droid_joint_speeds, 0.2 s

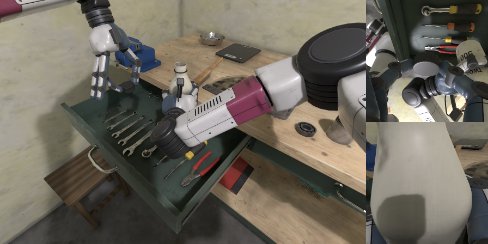R joints 114 6 55 100 12 95 36, 721 -33 969, 98 -17 -5, -17 -99 -1, 13, tips 0 -20 142, 23 10 143, 0 10 144, -23 10 144. L joints 125 17 70 50 133 99 -16, 660 127 1029, -27 -23 -94, 67 -75 0, 30, tips 0 24 144, 23 -88 141, 0 -23 146, -23 -87 141. Torso joints 138. Camera 216 -5 1283, 74 -4 -67, -6 -100 0

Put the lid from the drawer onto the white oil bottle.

[0.00, 0.00, 0.00, 0.00, 0.00, 0.00, 0.00, 1.00, 0.000, 0.000, 0.000, 0.000, 0.000, 0.000, 0.000, 0.000, 0.000, 0.000, 0.000, 0.000, 0.20, 0.19, -0.02, 0.39, 0.15, -0.42, 1.17, 0.88, 0.000, 0.000, 0.000, 0.000, 0.000, 0.000, 0.000, 0.000, 0.000, 0.000, 0.000, 0.000, 0.000]
